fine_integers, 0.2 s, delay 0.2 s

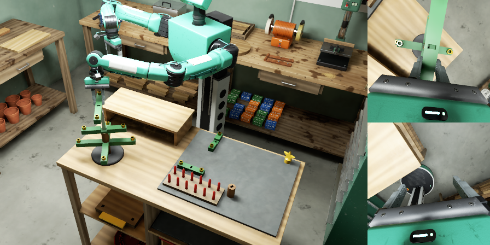R 462 -281 316, 0 0 -100, 0 -100 0, 110. L 782 60 318, 20 25 -95, 80 -59 1, 29. Base. Camera 1456 1347 1319, -54 -56 -62, -73 68 2
46167,-28067,31629,-31398,2,39,11000,78201,6011,31786,-26500,-13414,-4434,2918,0,0,0

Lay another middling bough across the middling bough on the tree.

46178,-28160,31604,-31409,3,20,11000,77177,6272,29018,-26481,-13416,-4355,0,0,-4,1
